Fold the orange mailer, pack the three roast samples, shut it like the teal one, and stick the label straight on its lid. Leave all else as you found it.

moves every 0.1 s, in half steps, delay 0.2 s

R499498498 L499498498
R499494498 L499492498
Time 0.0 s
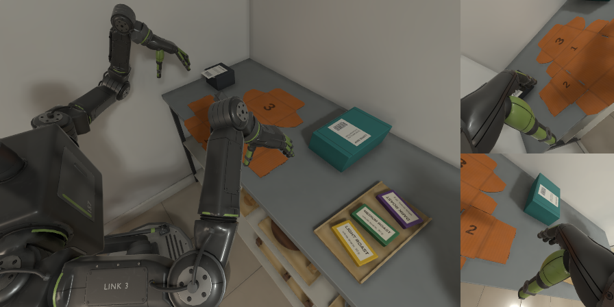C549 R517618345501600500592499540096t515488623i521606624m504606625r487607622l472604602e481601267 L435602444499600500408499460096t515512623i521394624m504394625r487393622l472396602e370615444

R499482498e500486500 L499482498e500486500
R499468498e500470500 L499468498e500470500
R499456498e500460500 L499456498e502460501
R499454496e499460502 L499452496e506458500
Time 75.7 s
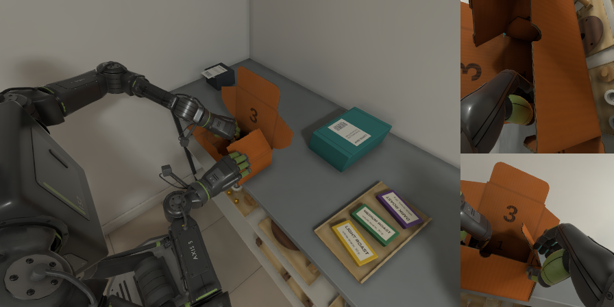C549 R495630347541567562566431530035t515523624i521575625m504572625r488569621l473571609e486628239 L488649395519588545408500539000t514461624i520449624m503449625r487448621l472449609e391591417

Rt500496500l500504500
hold
hold
R502504507492488500500
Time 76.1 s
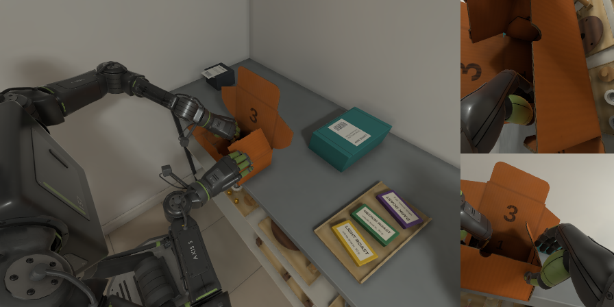C549 R495631347541567562566431531052t515514625i520583625m504580626r488581621l472582609e486628240 L488649395519588545408500539000t514461624i520449624m503449625r487448621l472449609e391591417

R502506509482478499500i501499500
R502504507484482500500i501498500
R500504506491492502500i501497500
Ri501497500
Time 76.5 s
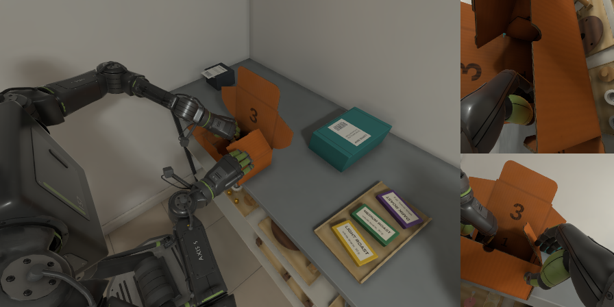C549 R495631348535571560562434542053t515513625i520583625m504580626r488581621l472583609e489625238 L488649395519588545408500539000t514461624i520449624m503449625r487448621l472449609e391591417

Ri501496500
R499500502i501496500 L499500502500500500500
Ri501495500
hold
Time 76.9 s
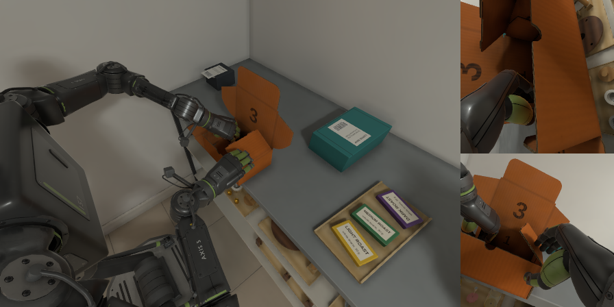C549 R495632348534573559562435544053t515513625i521583625m504580626r488581621l472583609e490623238 L488649395518588545408499539000t514460624i520448624m503449625r487448621l472449609e391591417

Ri500495500
Ri500495500
R498500499498500499500 L498504499
R498506506478494498500i500495500 L494514498498500501500
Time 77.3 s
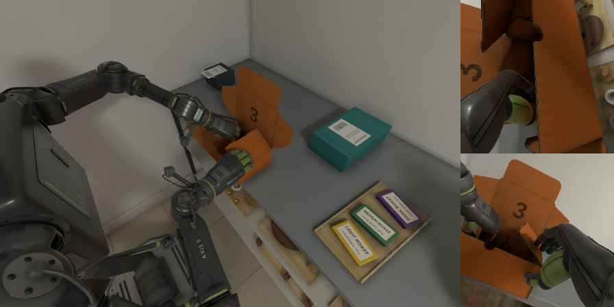C549 R495632348534573560562435544052t515513625i522582625m504580626r488581621l472583609e490623238 L488649396519588545408499539000t515460624i521448624m503449625r487448621l472449609e391591417

R496512514457490499500i499495500 L490528497497498503500
R498514514452494502500i499495500 L488530497
R501514513460498504500 L488530497
R500512508476500504500m501500500
